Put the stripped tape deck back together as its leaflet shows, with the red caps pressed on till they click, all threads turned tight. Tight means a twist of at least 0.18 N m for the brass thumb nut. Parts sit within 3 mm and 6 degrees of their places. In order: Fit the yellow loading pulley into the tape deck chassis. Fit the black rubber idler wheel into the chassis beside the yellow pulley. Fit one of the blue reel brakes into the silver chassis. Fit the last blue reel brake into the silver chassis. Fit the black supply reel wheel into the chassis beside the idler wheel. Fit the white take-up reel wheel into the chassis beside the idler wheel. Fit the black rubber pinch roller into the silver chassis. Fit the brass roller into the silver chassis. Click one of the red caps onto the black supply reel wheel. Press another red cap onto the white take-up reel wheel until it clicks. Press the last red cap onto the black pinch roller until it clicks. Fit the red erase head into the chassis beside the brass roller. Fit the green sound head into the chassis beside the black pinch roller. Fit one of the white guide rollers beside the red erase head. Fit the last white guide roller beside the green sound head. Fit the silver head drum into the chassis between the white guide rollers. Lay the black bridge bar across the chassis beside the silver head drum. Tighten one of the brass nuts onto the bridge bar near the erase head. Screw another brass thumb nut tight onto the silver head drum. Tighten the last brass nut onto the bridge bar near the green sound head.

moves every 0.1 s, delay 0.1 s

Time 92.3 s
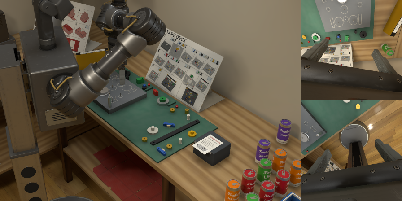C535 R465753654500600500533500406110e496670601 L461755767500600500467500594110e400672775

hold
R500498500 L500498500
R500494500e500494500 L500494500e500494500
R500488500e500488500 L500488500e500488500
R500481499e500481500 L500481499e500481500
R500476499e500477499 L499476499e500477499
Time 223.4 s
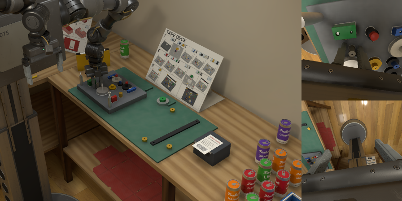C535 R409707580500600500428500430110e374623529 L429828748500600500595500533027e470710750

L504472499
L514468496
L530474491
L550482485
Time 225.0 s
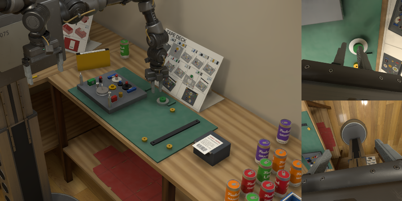C535 R409707580500600500428500430110e374623529 L509820725500600500595500533027e488691738

L514515496
L504509498
L501503500
hold
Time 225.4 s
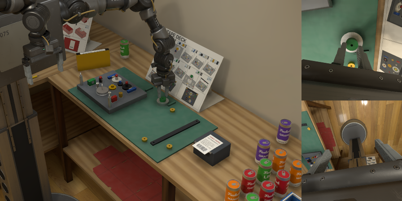C535 R409707580500600500428500430110e374623529 L515825723500600500595500533027e487701737

hold
L499500500500500500519
hold
hold
hold
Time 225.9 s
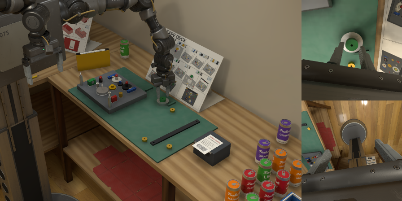C535 R409707580500600500428500430110e374623529 L515825723500600500595500533045e487701737

hold
L500505500
L500512500
L500515499
L500514499
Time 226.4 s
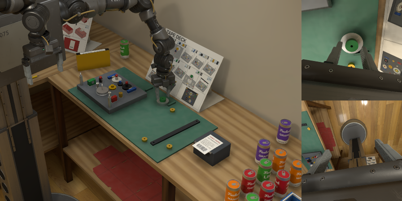C535 R409707580500600500428500430110e374623529 L515827723500600500595500533046e487703737

L501508500
hold
L500500500
hold
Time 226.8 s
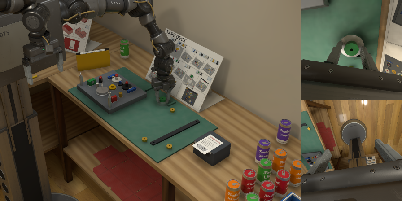C535 R409707580500600500428500430110e374623529 L515831723500600500595500533046e486707737

hold
L500500500500500500460
L500500500500500500460
L500500500500500500460
